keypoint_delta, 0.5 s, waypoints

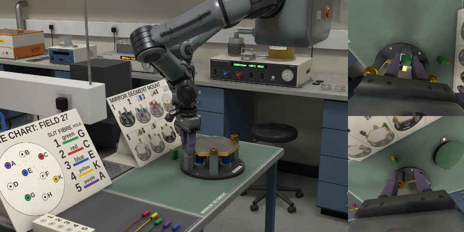R 33 544 1817, 0 100 0, 72 0 70, 44. L 42 592 1647, 0 100 0, -47 0 88, 33. Base. Camera 695, -1 27 96, 100 2 0

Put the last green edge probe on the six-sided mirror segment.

R458546473498500499498500499 L500500499499499501500500502 B500500500
